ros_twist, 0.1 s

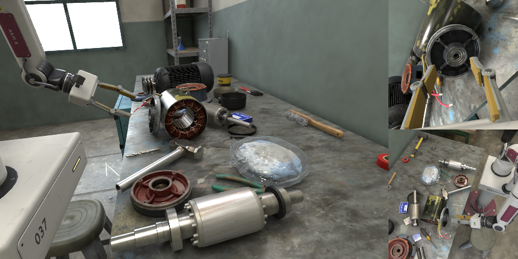R 227 507 128, 87 10 -48, -30 -67 -68, 66. Camera 308 -312 346, 17 91 -38, 98 -20 -5

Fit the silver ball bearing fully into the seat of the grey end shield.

finished: true
